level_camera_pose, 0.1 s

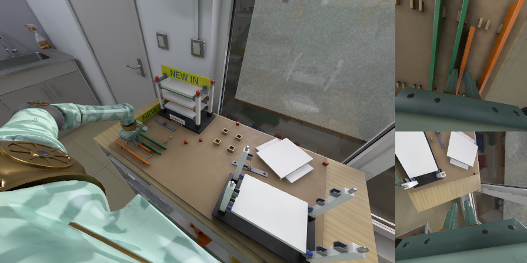R 457 207 105, 24 91 35, 49 -42 76, 16. L -326 604 514, 0 100 -1, -55 0 -84, 17. Base. Head 34 45. Camera 641, 0 71 71, 100 0 0
R614552276524591535549458576016 L418651378500600499445500416017 B500500500 E500500

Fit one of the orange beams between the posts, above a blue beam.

L418653378500600499445500416017
